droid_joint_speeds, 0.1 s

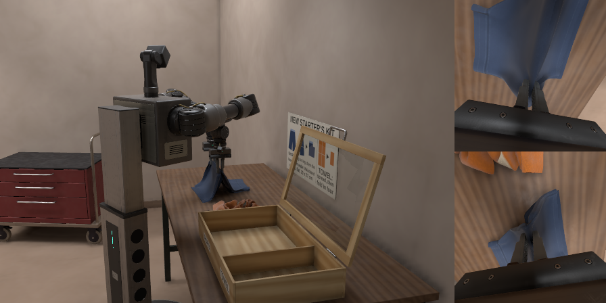R joints 96 -4 -109 91 -70 6 125, 470 19 148, -1 0 -100, -87 50 1, 12. L joints 96 21 -112 88 -70 7 38, 564 184 147, 0 0 -100, -87 49 0, 8. Torso joints 792. Base. Camera -948 -1541 717, 67 71 -22, 73 -69 -1

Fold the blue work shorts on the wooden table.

[0.37, 0.01, 0.05, 0.11, 0.02, 0.34, 0.10, 0.94, 0.33, 0.02, -0.01, 0.12, -0.10, 0.27, 0.07, 0.96, 0.006, 0.000, 0.000, 0.00]
